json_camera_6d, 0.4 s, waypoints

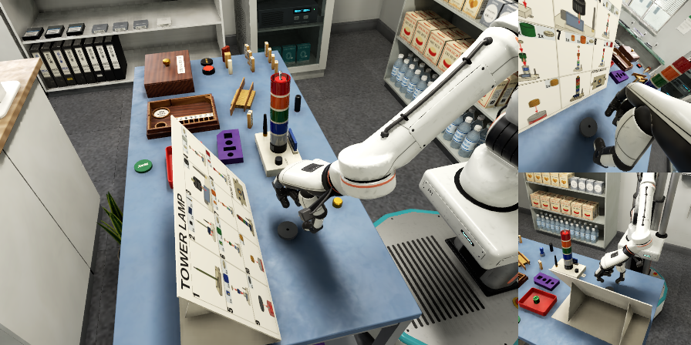R 88 103 821, 1 69 72, -57 -59 58, 35, tips 22 27 164, 22 106 165, 9 62 105, -14 57 94, -30 55 85. Base. Camera 710, -2 -70 -71
{"arm": {"position": [0.088, 0.103, 0.821], "rotation": [-0.825, 0.414, -0.386, -0.566, -0.591, 0.575], "gripper": 0.035, "thumb": [0.022, 0.027, 0.164], "index": [0.022, 0.106, 0.165], "middle": [0.009, 0.062, 0.105], "ring": [-0.014, 0.057, 0.094], "little": [-0.030, 0.055, 0.085]}, "base": [0.000, 0.000, 0.000]}

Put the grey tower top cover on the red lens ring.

{"arm": {"position": [0.071, 0.135, 0.834], "rotation": [-0.825, 0.414, -0.385, -0.566, -0.597, 0.569], "gripper": 0.036, "thumb": [0.022, 0.027, 0.164], "index": [0.022, 0.106, 0.165], "middle": [0.009, 0.062, 0.105], "ring": [-0.014, 0.057, 0.094], "little": [-0.030, 0.055, 0.085]}, "base": [0.000, 0.000, 0.000]}
